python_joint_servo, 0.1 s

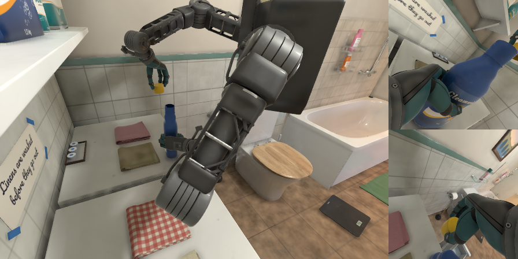R joints 110 11 -115 88 -74 109 -7, 485 -83 1175, 0 -1 -100, -23 -97 1, 42, tips 15 17 124, 22 71 125, 4 75 126, -12 70 122. L joints 25 39 -93 111 120 62 3, 387 -4 958, 51 -82 -27, -85 -53 1, 53, tips 13 -13 124, 21 -82 125, 4 -82 125, -13 -84 122. Torso joints 500. Base. Camera 66 667 1439, 25 -82 -52, -95 -30 3
right.servo_j([1.915, 0.185, -2.000, 1.535, -1.287, 1.894, -0.127])
right.gripper.move(0.042)
right.move_thumb(0.015, 0.017, 0.124)
right.move_index(0.022, 0.071, 0.125)
right.move_middle(0.004, 0.075, 0.126)
right.move_ring(-0.012, 0.070, 0.122)
left.servo_j([0.440, 0.682, -1.619, 1.944, 2.103, 1.089, 0.059])
left.gripper.move(0.053)
left.move_thumb(0.013, -0.013, 0.124)
left.move_index(0.021, -0.082, 0.125)
left.move_middle(0.004, -0.082, 0.125)
left.move_ring(-0.013, -0.084, 0.122)
torso.move(0.500)
base.move(0.000, 0.000, 0.000)

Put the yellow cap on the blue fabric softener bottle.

right.servo_j([1.912, 0.134, -1.962, 1.593, -1.232, 1.897, -0.008])
right.gripper.move(0.027)
right.move_thumb(0.015, 0.023, 0.123)
right.move_index(0.021, 0.068, 0.125)
right.move_middle(0.004, 0.073, 0.124)
right.move_ring(-0.013, 0.067, 0.121)
left.servo_j([0.440, 0.683, -1.619, 1.946, 2.102, 1.090, 0.058])
left.gripper.move(0.039)
left.move_thumb(0.014, -0.029, 0.122)
left.move_index(0.021, -0.071, 0.124)
left.move_middle(0.005, -0.074, 0.124)
left.move_ring(-0.012, -0.083, 0.122)
